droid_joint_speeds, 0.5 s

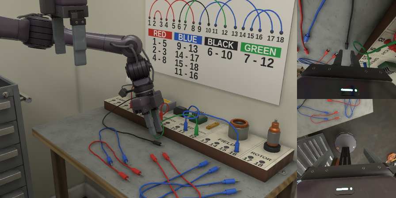R joints 162 25 -113 127 -55 57 -163, 303 -52 379, 0 0 -100, 0 -100 0, 110. L joints 75 28 -85 58 -65 3 49, 632 137 54, 13 -33 -93, 93 37 0, 25. Torso joints 737. Base. Camera 106 -675 512, 49 80 -34, 85 -52 0

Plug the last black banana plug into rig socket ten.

[0.00, 0.00, 0.00, 0.00, 0.00, 0.00, 0.00, 0.00, -0.09, -0.03, -0.02, -0.07, 0.11, -0.01, -0.05, 0.78, 0.000, 0.000, 0.000, 0.000]
